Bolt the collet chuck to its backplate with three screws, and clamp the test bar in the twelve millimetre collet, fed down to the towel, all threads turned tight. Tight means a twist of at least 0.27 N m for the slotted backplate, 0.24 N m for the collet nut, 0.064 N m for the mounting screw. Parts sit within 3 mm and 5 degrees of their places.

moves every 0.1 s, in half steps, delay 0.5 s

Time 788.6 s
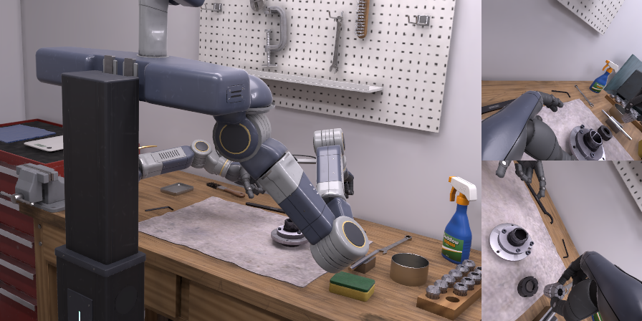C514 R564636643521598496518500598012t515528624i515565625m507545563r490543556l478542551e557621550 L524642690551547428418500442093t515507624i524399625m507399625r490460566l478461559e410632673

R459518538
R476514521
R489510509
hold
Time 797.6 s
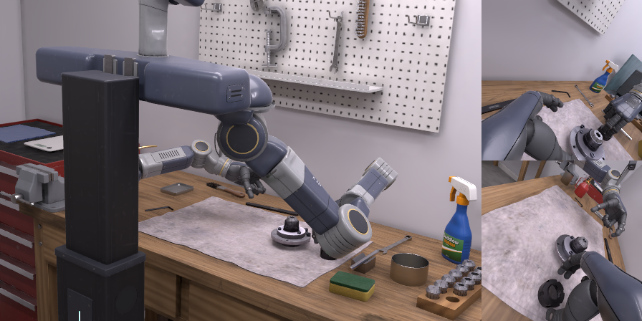C514 R567661643500600500420500560058t515510625i524584625m507584625r490540566l478539560e559621562 L524642690551547428418500442093t515507624i524399625m507399625r490460566l478461559e410632673

Rt502532492i498484497m499484496r500500497l500500497
Rt504540487i498480496m499481494
Rt503537487r500500497l501500497
Ri498479495m500480494r500500497
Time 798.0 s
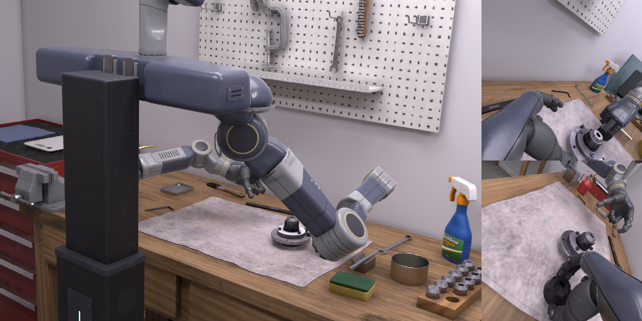C514 R567665643500600500420500560047t515516624i524578625m507579625r490540566l479539560e557623562 L524642690551547428418500442093t515507624i524399625m507399625r490460566l478461559e410632673

Rt502532490i498481496m500482495l501501498
Rt502526493i499485497m501486496r500500497l500500498
Rt501518496i499490498m501490497l500500498
Rt500511498i499493499m501493499r500501497l500500498
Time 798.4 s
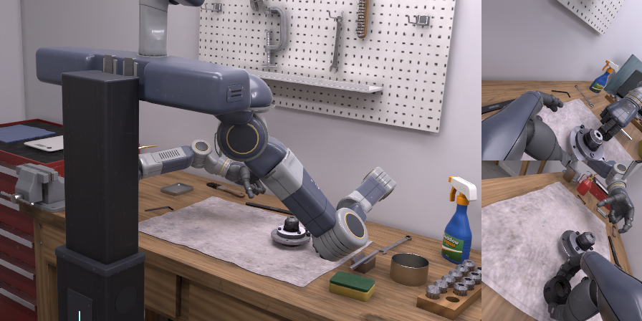C514 R567665643500600500420500560041t515519624i524576625m505576625r490540563l479539557e557623562 L524642690551547428418500442093t515507624i524399625m507399625r490460566l478461559e410632673

R499494498t500512498l500501498
R498484501500498500500t501517497i499491499m500491498
R496468502500492500500t502525494i498488498m499488496r499501499l500501499
R491452504500484500500t503534490i498484496m499484494l500501499
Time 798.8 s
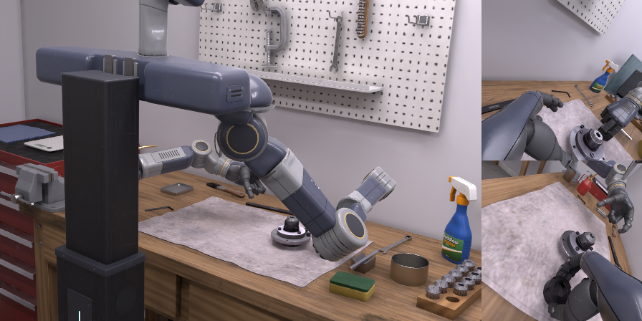C514 R567665643500600500420500560042t515519624i524575625m506576625r490540559l479540554e557623562 L524642690551547428418500442093t515507624i524399625m507399625r490460566l478461559e410632673

R486434508500470500500t503537488i498482495m499482494r500501499
R482422514500458500500r500501499e540448544
R470428523500450500500i498482496r500502499e537444560
R458442534500446500500t504535489i498483496m500483495e526450574
